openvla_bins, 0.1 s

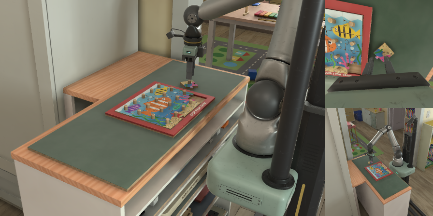R 106 -129 1493, -3 89 46, 28 -43 86, 30. Base. Camera 643, 3 -89 -46

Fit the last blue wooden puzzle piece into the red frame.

128 129 133 129 124 126 69 128 128 128
